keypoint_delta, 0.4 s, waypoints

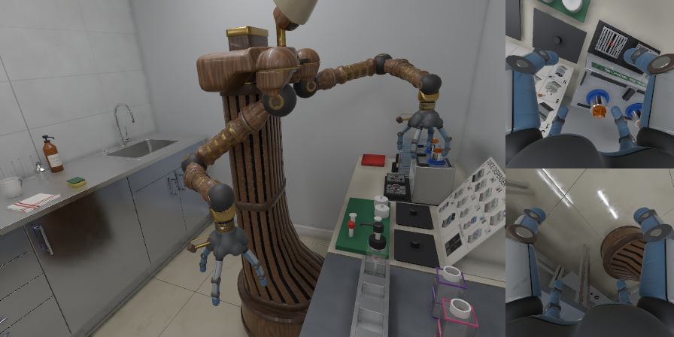R -125 639 722, 0 100 0, 37 0 93, 195, tips 0 -110 179, 109 0 179, 0 109 179, -109 0 179. L 722 431 1188, 1 100 0, -66 1 75, 157, tips 0 91 179, 85 0 179, 0 -86 179, -86 0 179. Base. Camera 695, -3 36 93, 100 9 0

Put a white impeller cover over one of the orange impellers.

R500500500t500500500i500500500m500500500r500500500 L447518488529500484470500514t500486500i481500500m500519500r519500500 B500500500
